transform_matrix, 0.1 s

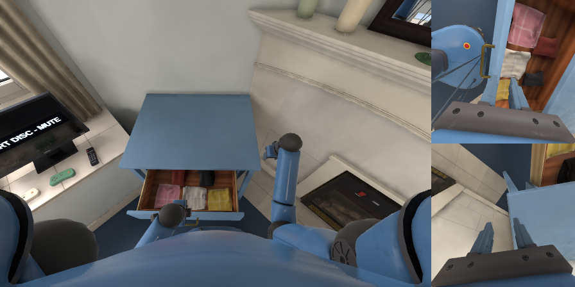R 493 -276 284, 27 0 -96, 0 100 0, 44. L 252 145 209, 24 0 -97, 97 -1 24, 27. Base. Head 0 56. Camera 110 0 987, 55 0 -83, 0 -100 0
right matrix: -0.963 0.000 0.269 0.493 -0.001 1.000 -0.001 -0.276 -0.269 -0.001 -0.963 0.284; gripper: 0.044
left matrix: 0.006 0.971 0.238 0.252 1.000 -0.006 -0.002 0.145 0.000 0.238 -0.971 0.209; gripper: 0.027
base: 0.000 0.000 0.000
head: 0.000 0.982

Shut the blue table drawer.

right matrix: -0.962 0.000 0.273 0.489 -0.001 1.000 -0.001 -0.276 -0.273 -0.001 -0.962 0.287
left matrix: 0.006 0.970 0.242 0.248 1.000 -0.006 -0.001 0.145 0.000 0.242 -0.970 0.210
base: 0.001 0.000 0.000
